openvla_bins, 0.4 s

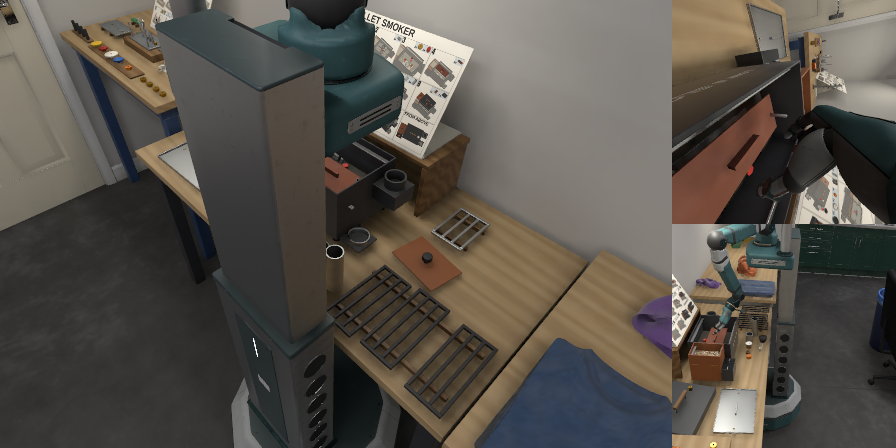R -23 -200 1239, 46 23 86, -70 -49 51, 52, tips 15 1 124, 15 92 125, 6 43 74. Base. Camera 1658, 1 -71 -70

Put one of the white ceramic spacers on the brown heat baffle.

128 110 110 128 128 128 139 128 128 128 128 128 128 128 128 128 128 128 128
